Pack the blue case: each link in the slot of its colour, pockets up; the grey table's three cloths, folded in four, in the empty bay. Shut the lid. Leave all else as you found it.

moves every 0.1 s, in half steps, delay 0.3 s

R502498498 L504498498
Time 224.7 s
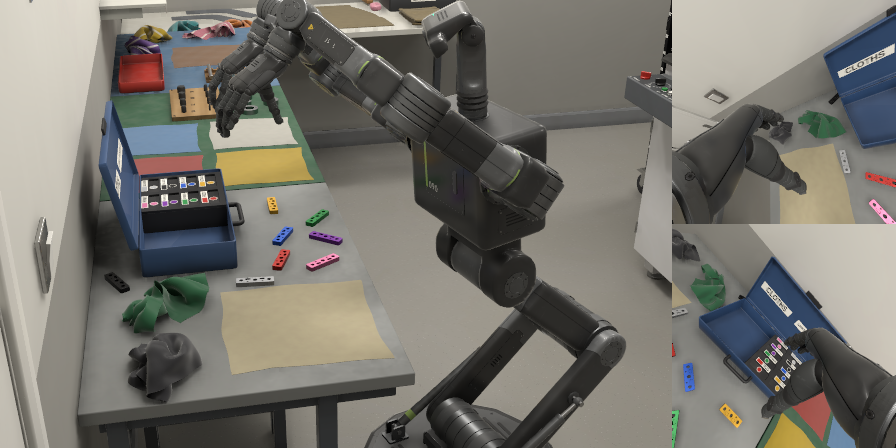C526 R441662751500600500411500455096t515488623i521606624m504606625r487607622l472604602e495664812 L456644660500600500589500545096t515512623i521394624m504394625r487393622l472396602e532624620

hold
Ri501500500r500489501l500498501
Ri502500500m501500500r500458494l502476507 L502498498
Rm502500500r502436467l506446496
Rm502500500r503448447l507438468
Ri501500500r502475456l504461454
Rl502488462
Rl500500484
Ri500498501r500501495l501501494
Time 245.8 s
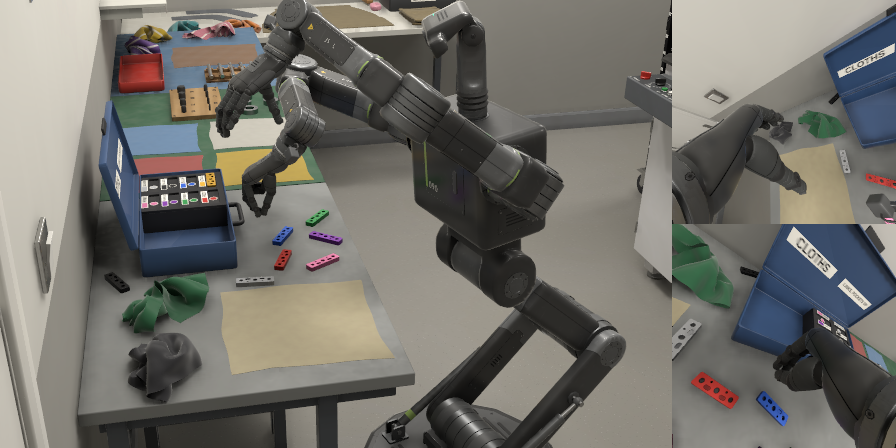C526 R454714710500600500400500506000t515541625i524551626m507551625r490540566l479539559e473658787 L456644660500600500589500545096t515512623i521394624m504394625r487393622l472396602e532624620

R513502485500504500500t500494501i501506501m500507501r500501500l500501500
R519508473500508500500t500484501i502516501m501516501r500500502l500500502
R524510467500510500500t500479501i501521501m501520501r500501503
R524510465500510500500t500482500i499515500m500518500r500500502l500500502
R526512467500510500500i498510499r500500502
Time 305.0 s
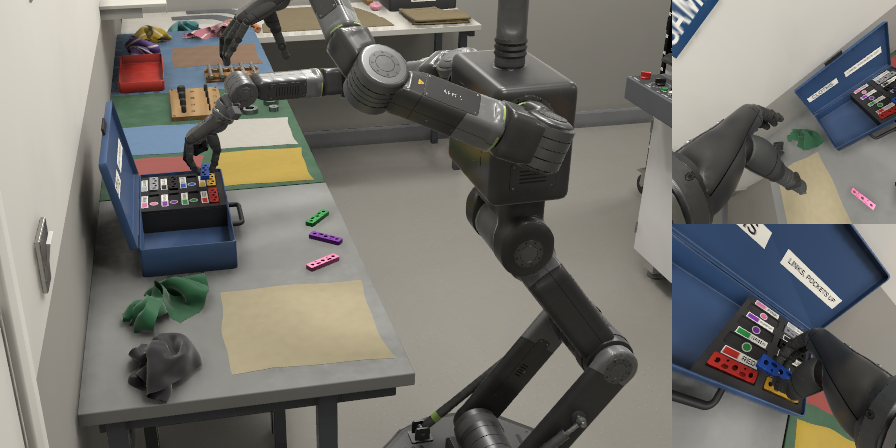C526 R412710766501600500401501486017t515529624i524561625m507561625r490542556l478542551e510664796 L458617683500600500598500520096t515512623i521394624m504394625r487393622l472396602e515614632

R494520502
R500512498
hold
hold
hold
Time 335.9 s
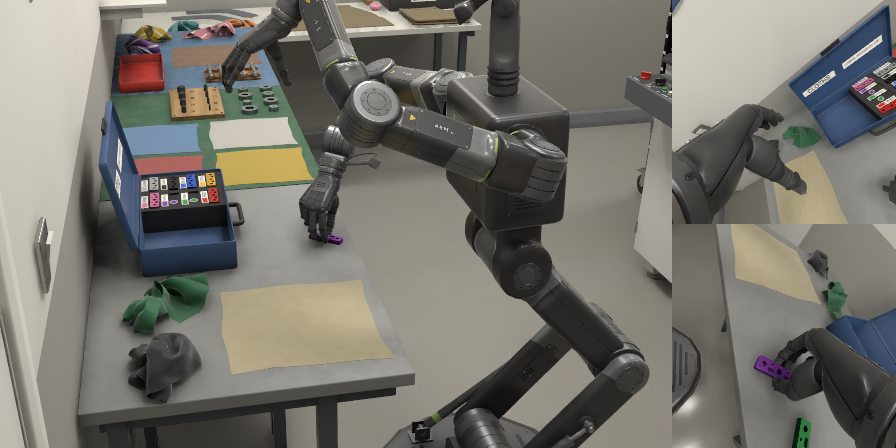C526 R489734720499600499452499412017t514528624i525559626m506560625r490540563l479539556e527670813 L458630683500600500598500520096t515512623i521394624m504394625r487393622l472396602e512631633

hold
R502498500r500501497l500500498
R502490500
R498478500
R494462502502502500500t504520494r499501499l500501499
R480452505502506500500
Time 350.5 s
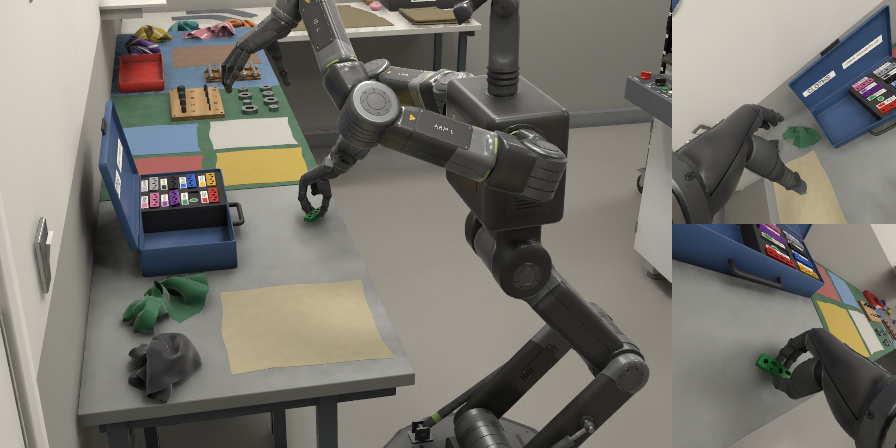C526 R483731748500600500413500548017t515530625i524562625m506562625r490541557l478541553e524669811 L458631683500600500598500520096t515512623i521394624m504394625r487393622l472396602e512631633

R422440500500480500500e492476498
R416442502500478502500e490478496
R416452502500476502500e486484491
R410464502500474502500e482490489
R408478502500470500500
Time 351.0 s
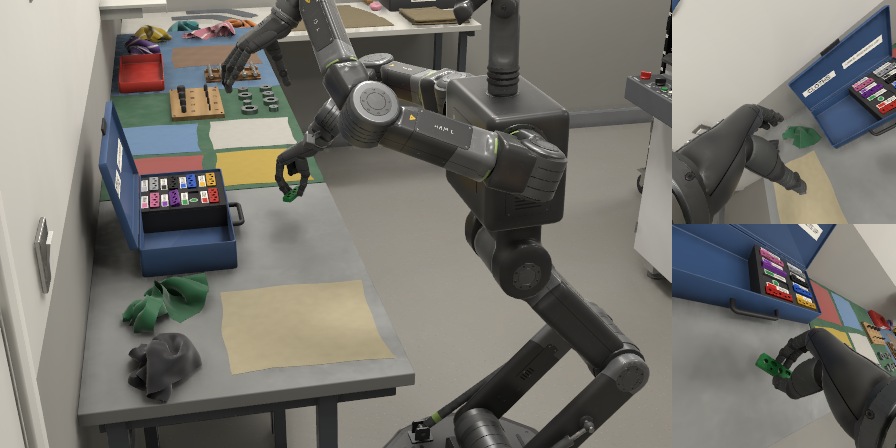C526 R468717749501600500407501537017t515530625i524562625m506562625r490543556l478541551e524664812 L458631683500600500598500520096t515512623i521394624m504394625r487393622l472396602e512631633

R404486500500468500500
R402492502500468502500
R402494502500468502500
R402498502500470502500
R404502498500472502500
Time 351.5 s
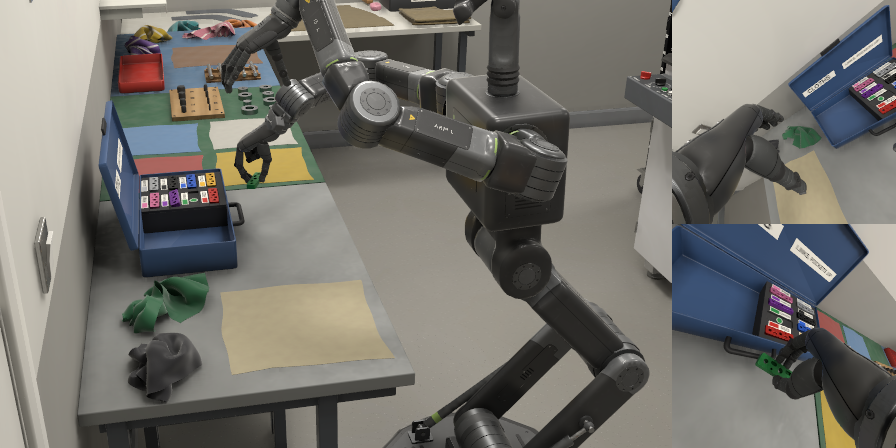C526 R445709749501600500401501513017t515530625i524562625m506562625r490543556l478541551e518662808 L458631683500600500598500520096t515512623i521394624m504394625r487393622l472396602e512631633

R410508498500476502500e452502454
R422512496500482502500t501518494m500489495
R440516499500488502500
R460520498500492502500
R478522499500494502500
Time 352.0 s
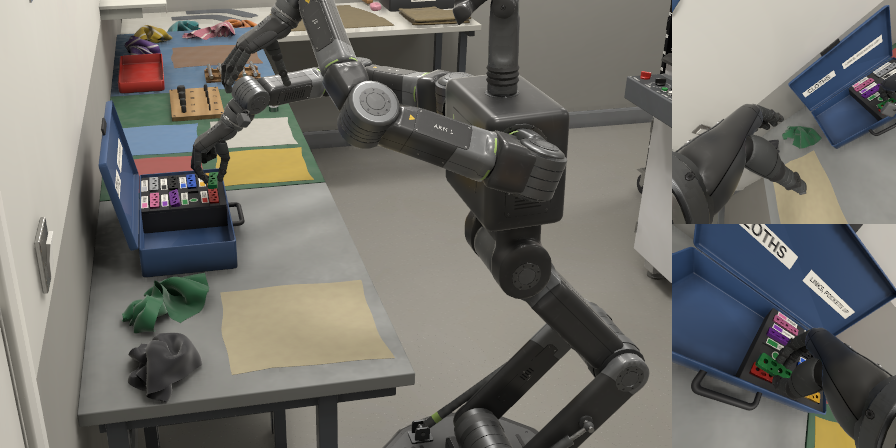C526 R419709749501600500401501488017t515530625i524562625m506562625r490543556l478541551e507663798 L458631683500600500598500520096t515512623i521394624m504394625r487393622l472396602e512631633

R490522498
R498516498
R500508498
hold
hold
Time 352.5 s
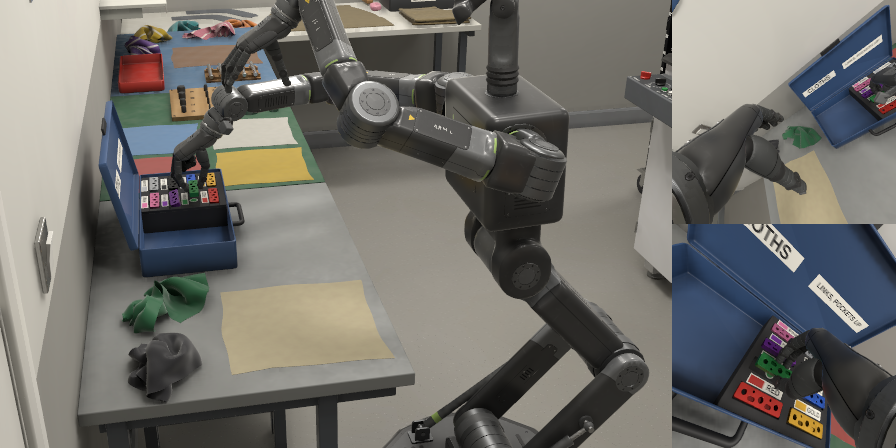C526 R409714748500600500402500480017t515530625i524562625m507562625r490543556l478541551e502665791 L458631683500600500598500520096t515512623i521394624m504394625r487393622l472396602e512631633

hold
hold
R504496498
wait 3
R504502498
R506508496500498500500
R506512496
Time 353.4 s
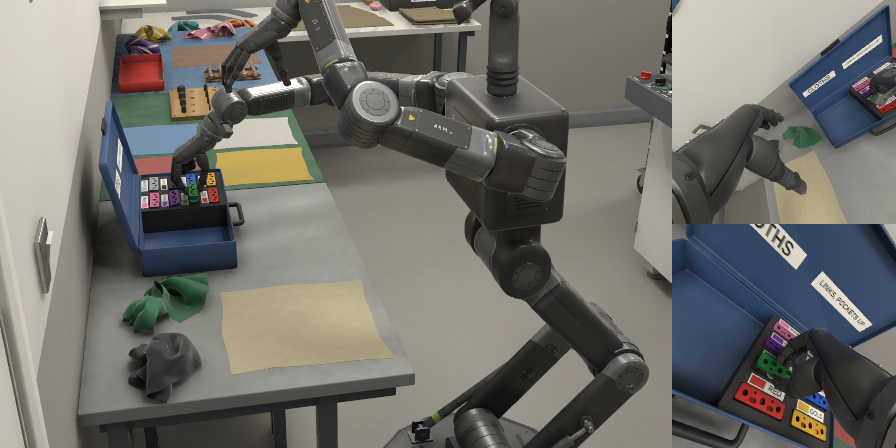C526 R409716748500600500402500480017t515530625i524562625m507562625r490543556l478541551e502666791 L458631683500600500598500520096t515512623i521394624m504394625r487393622l472396602e512631633

R504510498
R504506498
hold
hold
hold
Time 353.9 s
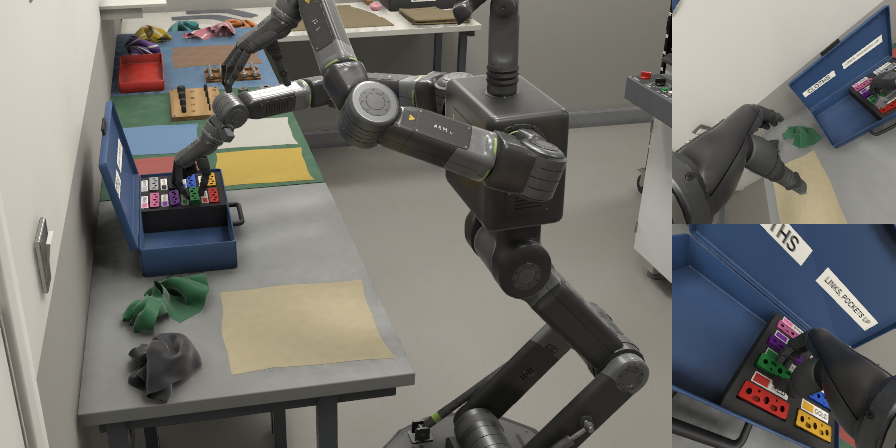C526 R409719748500600500402500479017t515530625i524562625m507562625r490543556l478541551e502667791 L458631683500600500598500520096t515512623i521394624m504394625r487393622l472396602e512631633

R502498498
R500498500
hold
hold
hold
R500496498
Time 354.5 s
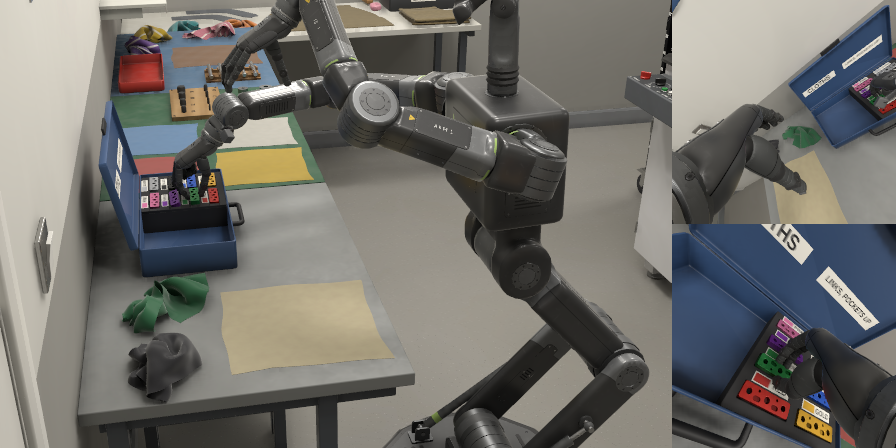C526 R409719748500600500402500479017t515530625i524562625m507562625r490543556l478541551e502667791 L458630682500600500598500520096t515512623i521394624m504394625r487393622l472396602e512631633

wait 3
R502498498t501513497i499495499m499491496
Rt500505499i500498500m500497499
Rt500499500i500501500m500501500
Rt500499500i500501500
Rt500498500i500502500m500502500
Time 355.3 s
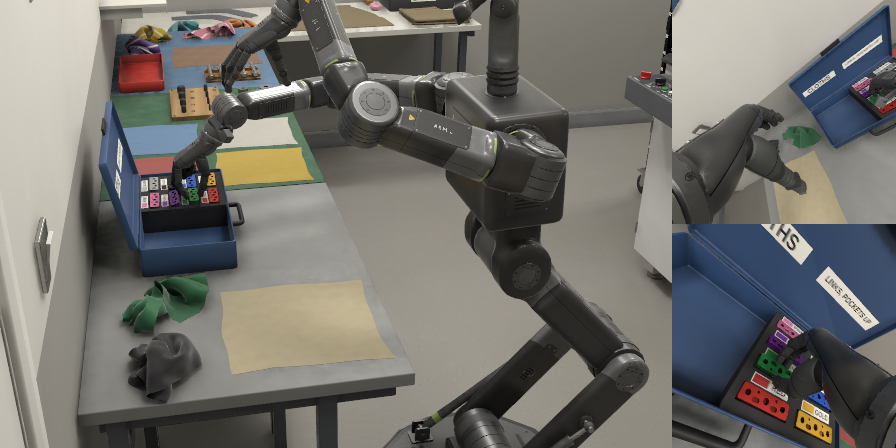C526 R409719748500600500402500479017t515530625i524562625m507562625r490543556l478541551e502667791 L458631683500600500598500520096t515512623i521394624m504394625r487393622l472396602e512631633

Rt500498500i500502500m500502500
Rt500494500i500506500m500506500r500499501l500499501
Rt500493500m500507500r500499502l500499504
Rt500493500m500505500r500498506l500499503
Rt500495499m499503500r500499504l501499506
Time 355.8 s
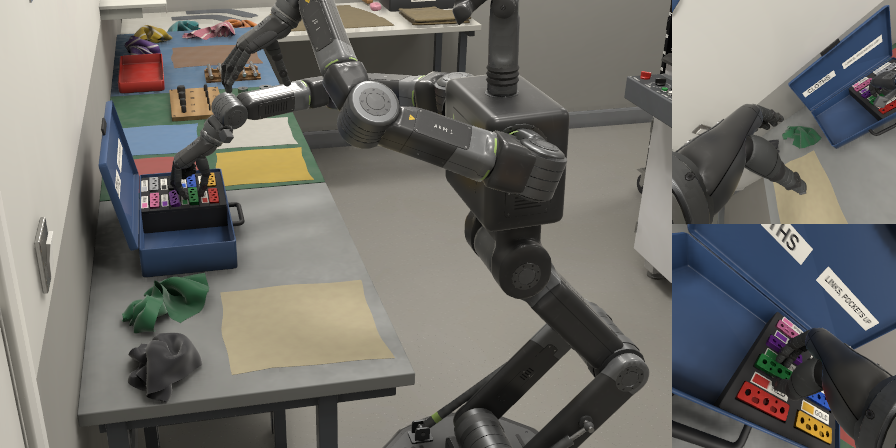C526 R409719748500600500402500479021t515528625i524565625m507564625r490543556l478541551e502667791 L458631682500600500598500520096t515512623i521394624m504394625r487393622l472396602e512631633

Rr501497504l501499504
Rt500500499r500499505l501499504
Rt500502500i500501500m500501500
Rt500503501
Rl500500501
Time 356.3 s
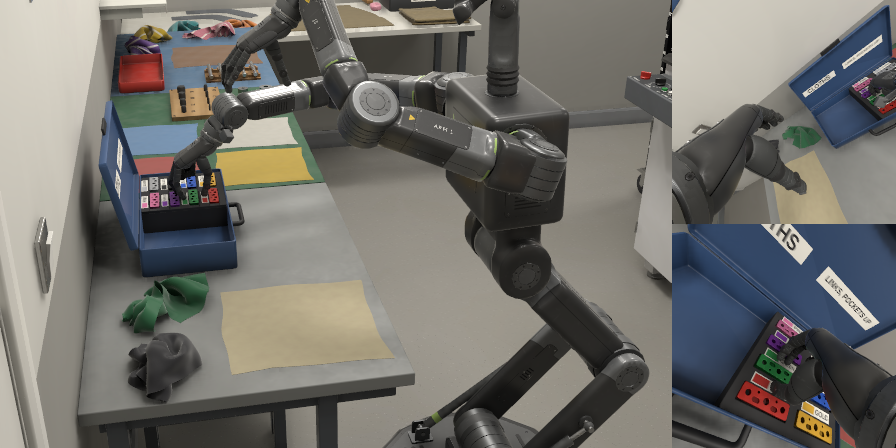C526 R409719748500600500402500479035t515520624i524570625m506571625r490541561l478540557e502667791 L458631683500600500598500520096t515512623i521394624m504394625r487393622l472396602e512631633

Rr500500501
R502492498t500501500m500499500
R502484498
R504470502
R510460510
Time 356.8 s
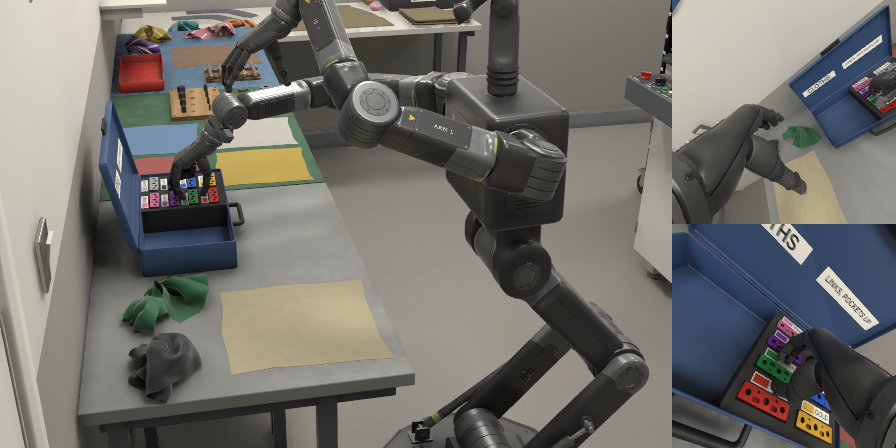C526 R409719748500600500402500479033t515523625i524570625m506572625r490540566l478539560e502667791 L458631683500600500598500520096t515512623i521394624m504394625r487393622l472396602e512631633

R519450523
R528444539
R534444548
R536448550
R532456542e531480531
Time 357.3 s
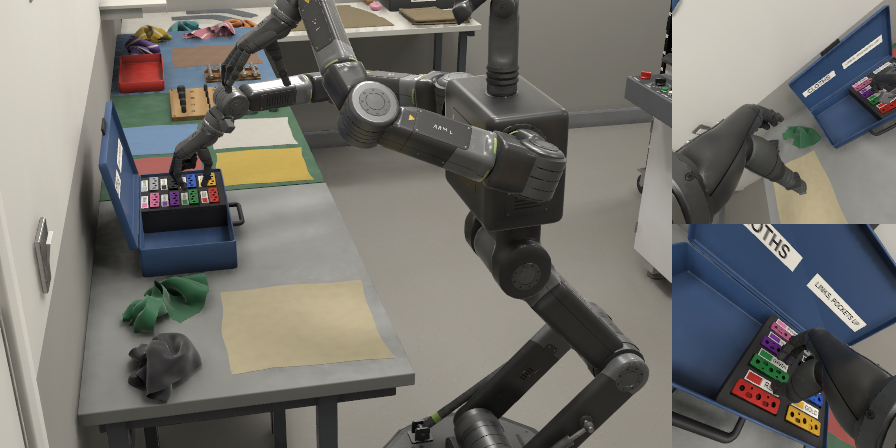C526 R410712751500600500402500479032t515523625i524571625m506570625r490540566l478539560e503665793 L458631682500600500598500520096t515512623i521394624m504394625r487393622l472396602e512631633

R525464533
R519472523
R515478517
R511484513
hold
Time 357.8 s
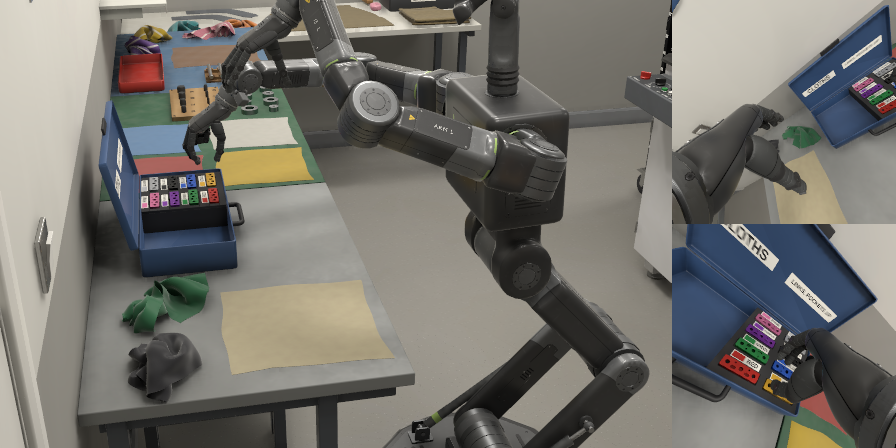C526 R417701762500600500402500479032t515523625i524571625m506570625r490540566l478539560e511660802 L458631683500600500598500520096t515512623i521394624m504394625r487393622l472396602e512631633

hold
R502496498500502500500
hold
hold
R502498498
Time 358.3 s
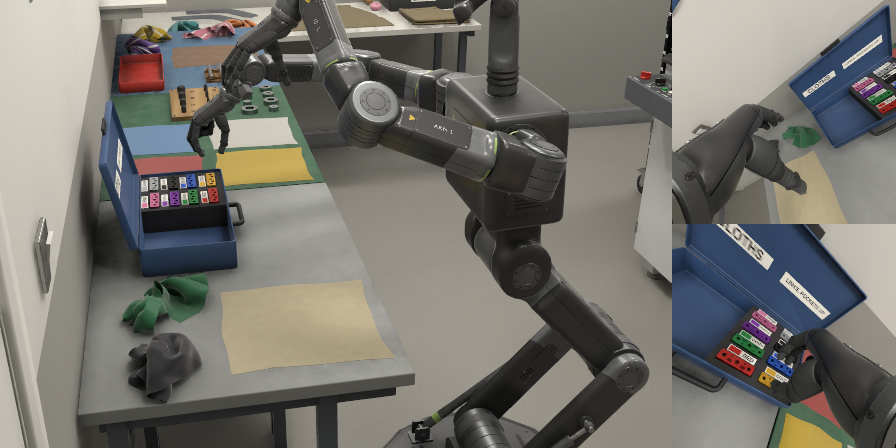C526 R419698765500600500402500479032t515523625i524571625m506570625r490540566l478539560e513659804 L458631683500600500598500520096t515512623i521394624m504394625r487393622l472396602e512631633

B500501500
B497509500
B493523500
R506492490 B490537500
B487547500
B486550500
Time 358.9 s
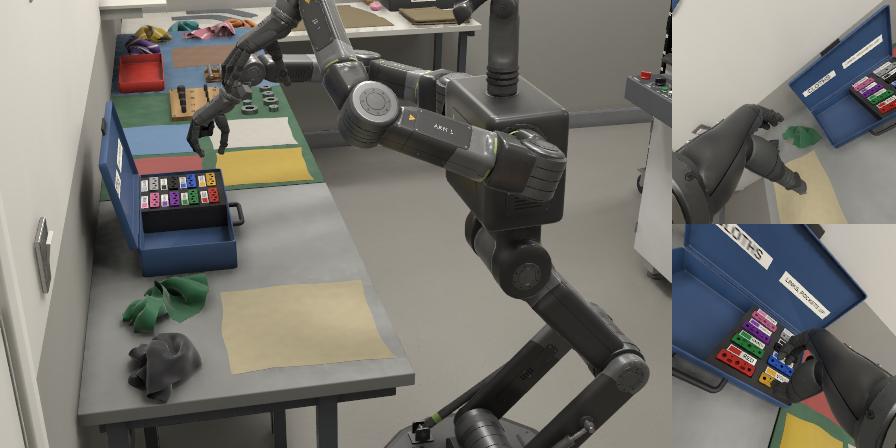C526 R419698765500600500402500480032t515523625i524571625m506570625r490540566l478539560e514659803 L458631682500600500598500520096t515512623i521394624m504394625r487393622l472396602e513631632

B487545500
B490534500
B495517500
hold
hold
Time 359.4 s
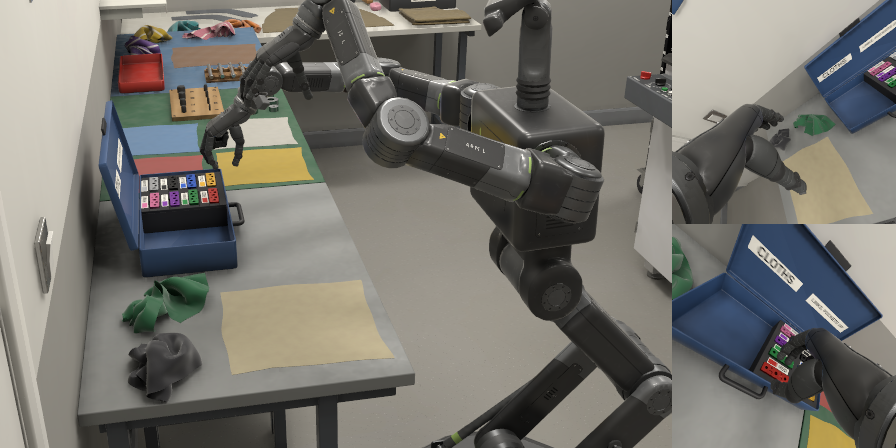C526 R432697740500600501402500480032t515523625i524571625m506570625r490540566l478539560e525659781 L470630657500600501598500520096t515512623i521394624m504394625r487393622l472396602e524631609

hold
hold
hold
hold
hold
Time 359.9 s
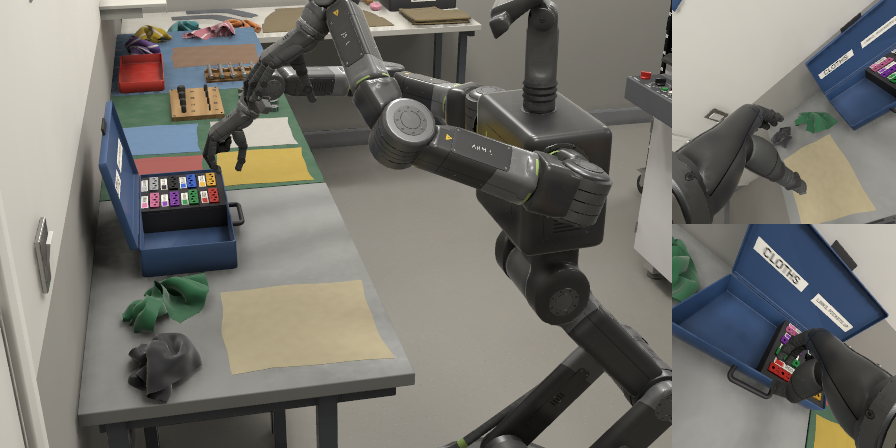C526 R432699740500600500402500480032t515523625i524571625m506570625r490540566l478539560e527659777 L471631657500600499598500520096t515512623i521394624m504394625r487393622l472396602e526631607

hold
hold
hold
hold
hold
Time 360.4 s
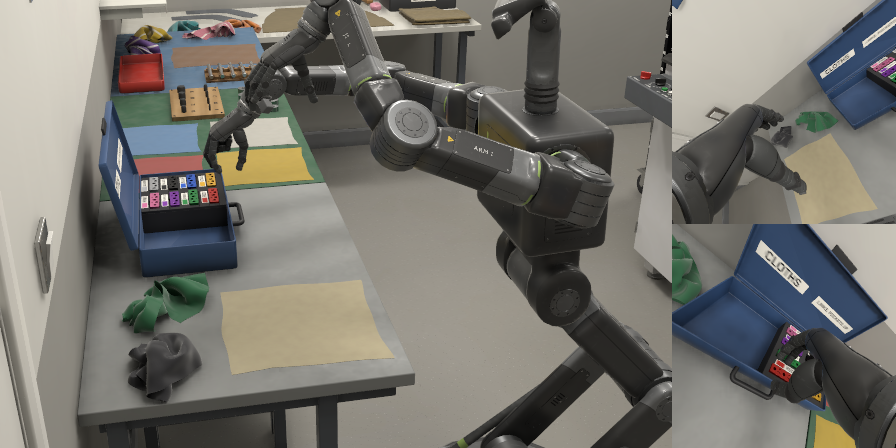C526 R433698738500600500402500480032t515523625i524571625m506570625r490540566l478539560e527659777 L472631656500600500598500520096t515512623i521394624m504394625r487393622l472396602e526631606

Li501500500r500511501l500502501
Li502500500m501500500r500542494l502524507
Lm502500500r502564467l506554496
Li502500500r503552448l507562468
Lr502524453l504539454
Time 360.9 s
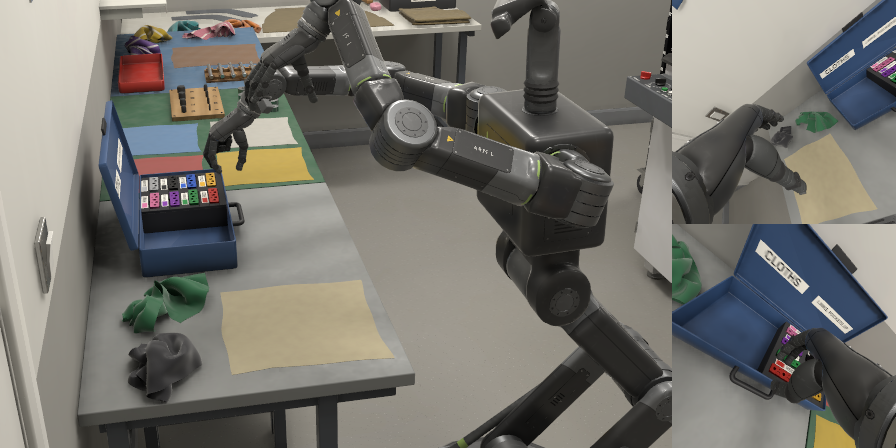C526 R433698738500600500402500480032t515523625i524571625m506570625r490540566l478539560e527659777 L472630655500600500598500520096t515512623i521394624m504394625r488395622l472396602e526631606

Ll502512463
Lr500500493l500499483
Li500502501r500500497
R506498490t500494500i500506500m500506500 L504506492t500494501i500509501m500506500
R511498478t500491500i500509500m500509500 L507518482t500489501i500514501m500512500l501500499e497506474
